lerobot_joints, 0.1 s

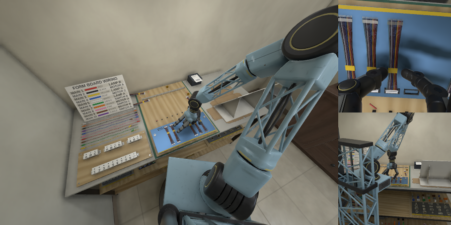R joints 29 38 49 135 -59 33 -52, 493 98 45, -1 -1 -100, -50 87 -1, 26, tips 0 -26 176, 30 122 159, 0 24 178, -30 124 158. Torso joints 487. Base. Head 7 54. Camera 13 212 827, 59 7 -81, 12 -99 0
{"j1.pos": 28.8, "j2.pos": 38.0, "j3.pos": 48.6, "j4.pos": 135.2, "j5.pos": -59.4, "j6.pos": 33.1, "j7.pos": -51.6, "grip.pos": 17, "thumb_x.pos": 0.0, "thumb_y.pos": -25.5, "thumb_z.pos": 175.7, "index_x.pos": 30.3, "index_y.pos": 122.1, "index_z.pos": 159.4, "middle_x.pos": 0.0, "middle_y.pos": 23.5, "middle_z.pos": 178.2, "ring_x.pos": -30.3, "ring_y.pos": 123.9, "ring_z.pos": 157.6, "t1.pos": 486.8, "forward.pos": 0.0, "left.pos": 0.0, "turn_left.pos": 0.0, "pan.pos": 6.8, "tilt.pos": 53.7}

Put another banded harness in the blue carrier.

{"j1.pos": 29.0, "j2.pos": 37.8, "j3.pos": 48.9, "j4.pos": 135.2, "j5.pos": -59.1, "j6.pos": 33.2, "j7.pos": -51.9, "grip.pos": 17, "thumb_x.pos": 0.0, "thumb_y.pos": -25.8, "thumb_z.pos": 176.2, "index_x.pos": 30.3, "index_y.pos": 124.3, "index_z.pos": 157.8, "middle_x.pos": 0.0, "middle_y.pos": 23.7, "middle_z.pos": 178.4, "ring_x.pos": -30.3, "ring_y.pos": 125.1, "ring_z.pos": 157.2, "t1.pos": 486.8, "forward.pos": 0.0, "left.pos": 0.0, "turn_left.pos": 0.0, "pan.pos": 6.7, "tilt.pos": 53.7}
